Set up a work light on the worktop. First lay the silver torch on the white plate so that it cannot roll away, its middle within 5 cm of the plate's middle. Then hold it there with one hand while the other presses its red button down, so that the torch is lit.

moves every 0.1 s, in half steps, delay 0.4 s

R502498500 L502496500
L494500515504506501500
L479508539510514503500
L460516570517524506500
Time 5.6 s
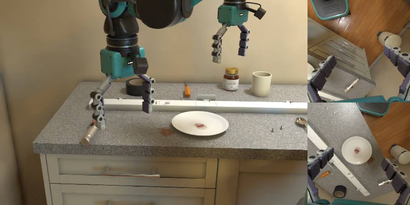C521 R555561504500600500426500432116e632467436 L482573420500600500426500432116e565467372

L445522594523532507488
R502496500 L435524609527536509500
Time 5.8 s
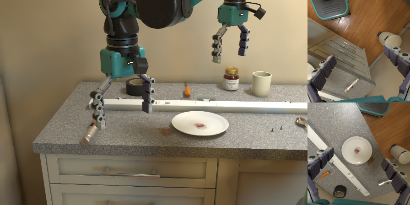C521 R555561504500600500426500432116e632467436 L482573420500600500426500432116e565467372

L432526616529538508486
R504496498 L432526618531540508500
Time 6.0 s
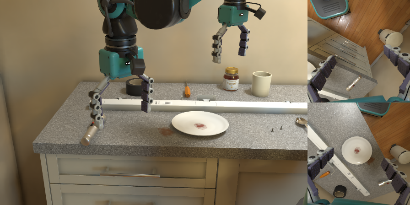C521 R556561504500600500426500432116e632467436 L480574423499600503424501436116e564467373

L432526618532540510488
L432528618532540510500
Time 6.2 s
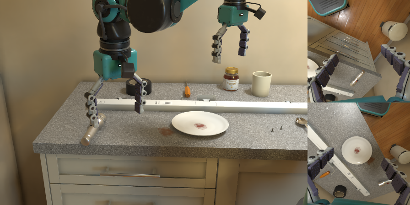C521 R555561504500600500426500432116e632467436 L475576431498600509418504443104e560468375

L432530618532540510488
L434534617532540510500
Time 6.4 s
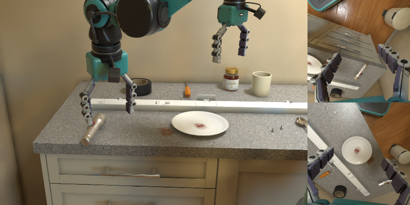C521 R555561504500600500426500432116e632467436 L470578440497599517412506452093e554471379

L434538617532540510491
L440546615532540510500
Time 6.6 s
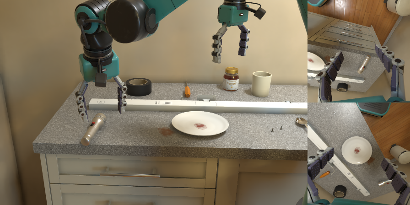C521 R556561504500600500426500432116e632467436 L464581450498597526407508463082e548474383

L444554612532540510500
L453566605532540510500
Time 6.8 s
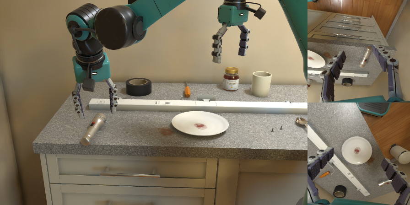C521 R556561504500600500426500432116e632467436 L458584459499594534404508475071e542478387

L460576594529538508500
L473576574525530507500
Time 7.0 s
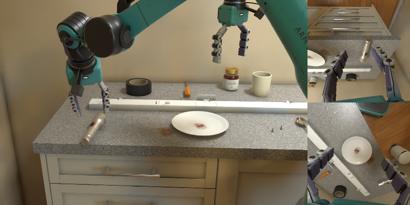C521 R555561504500600500426500432116e632467436 L453587469501591542401507487063e535483391

L486566550517520506500
L496546529511512505500
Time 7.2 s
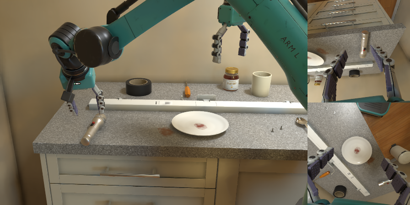C521 R555561504500600500426500432116e632467436 L448592478504587549400505498063e528490395

hold
L502506504
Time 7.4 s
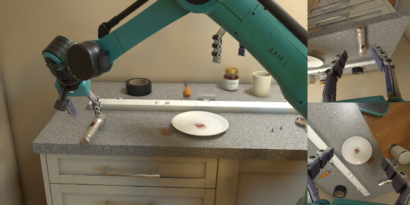C521 R555561504500600500426500432116e632467436 L445598486508583555400503510063e522499399

hold
hold
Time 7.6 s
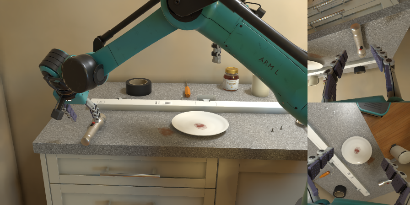C521 R555561504500600500426500432116e632467436 L443604490510581558401501515063e518506402

hold
hold
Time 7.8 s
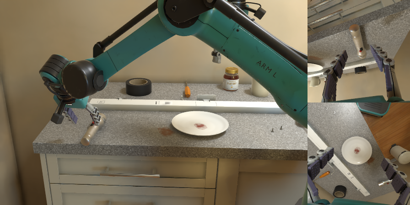C521 R555561504500600500426500432116e632467436 L443606491510580559401500517063e516509403

L504494499
L504492499
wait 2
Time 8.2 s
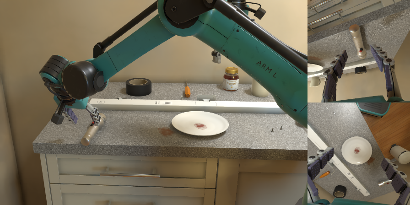C521 R555561504500600500426500432116e632467436 L443606491510580559401500517063e516509403

hold
hold
L502520504
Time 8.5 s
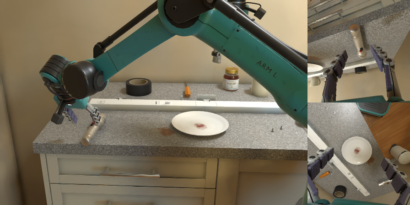C521 R555561504500600500426500432116e632467436 L443606491510580559401500517063e517509403

L504546512
L504566518500498498500
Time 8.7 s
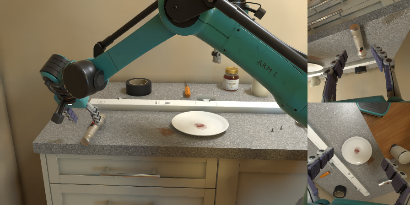C521 R555561504500600500426500432116e632467436 L443606491510580559401500517063e517509403

L505568520
L504558516
L505544511
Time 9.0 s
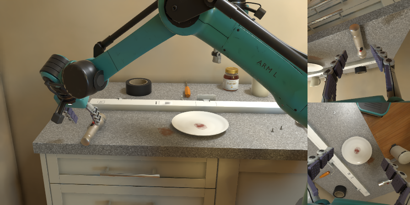C521 R556561504500600500426500432116e632467436 L443606491510580559401500517063e516509403

L505526507
hold
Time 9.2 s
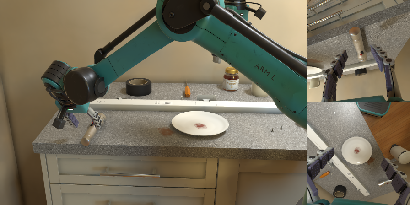C521 R556561504500600500426500432116e632467436 L444612492510580559401500517063e515513405

hold
L502498500500500500460
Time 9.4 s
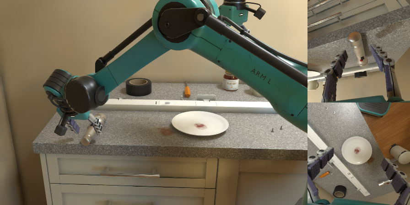C521 R555561504500600500426500432116e632467436 L444617494510580559401501516063e514517406

L502496500500500500460
L502496500500500500460
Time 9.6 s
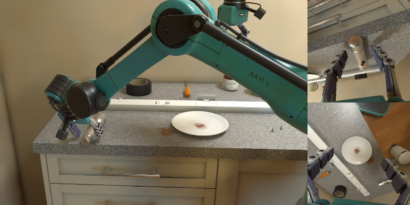C521 R555561504500600500426500432116e632467436 L444621495510580559401501516063e513519407

L502496498500500502465
hold
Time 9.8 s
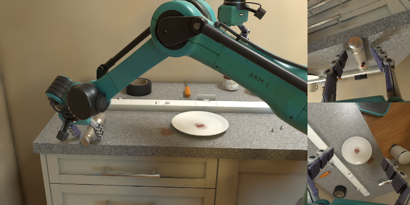C521 R556561504500600500426500432116e632467436 L444621495510580559401501516063e513519407

hold
L502496500500500500500
